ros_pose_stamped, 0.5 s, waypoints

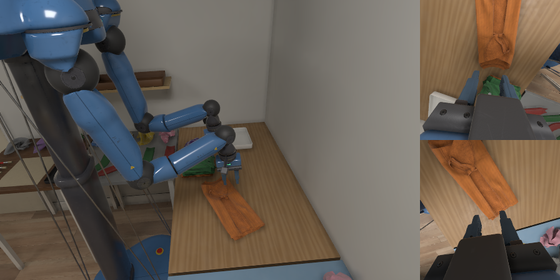R 491 -83 222, 10 4 -99, 98 -16 10, 39. L 468 112 237, 8 -3 -100, -99 -11 -8, 44. Camera 326 -835 895, 10 84 -53, 99 -14 -5
right_pose: {position: {x: 0.4908, y: -0.0830, z: 0.2223}, orientation: {x: 0.758, y: 0.649, z: 0.051, w: 0.020}}
right_gripper: {position: 0.0392}
left_pose: {position: {x: 0.4683, y: 0.1119, z: 0.2369}, orientation: {x: -0.745, y: 0.665, z: -0.042, w: 0.016}}
left_gripper: {position: 0.0438}

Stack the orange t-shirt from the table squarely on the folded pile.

right_pose: {position: {x: 0.4487, y: -0.0046, z: 0.1693}, orientation: {x: 0.876, y: 0.475, z: 0.080, w: 0.018}}
right_gripper: {position: 0.0432}
left_pose: {position: {x: 0.4914, y: 0.1490, z: 0.1900}, orientation: {x: -0.523, y: 0.851, z: -0.036, w: 0.008}}
left_gripper: {position: 0.0468}
